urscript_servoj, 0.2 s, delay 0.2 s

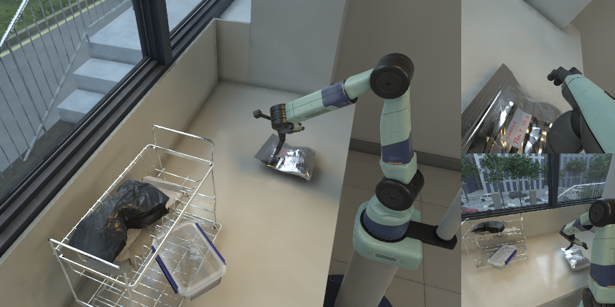R joints 21 19 12 109 -48 62 117, 431 -194 898, 0 0 -100, -16 -99 0, 96, tips 15 -36 106, 21 130 107, 4 131 108, -13 131 105, -30 124 85. Camera 258 963 1892, 24 -70 -67, -95 -32 -1
servoj([0.3683, 0.3371, 0.2091, 1.9045, -0.8339, 1.0819, 2.0378])
rq_move(0)
set_thumb([0.015, -0.036, 0.106])
set_index([0.021, 0.130, 0.107])
set_middle([0.004, 0.131, 0.108])
set_ring([-0.013, 0.131, 0.105])
set_little([-0.030, 0.124, 0.085])

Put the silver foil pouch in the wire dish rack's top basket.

servoj([0.3689, 0.3483, 0.2000, 1.9165, -0.8497, 1.0608, 2.0545])
set_little([-0.030, 0.126, 0.083])
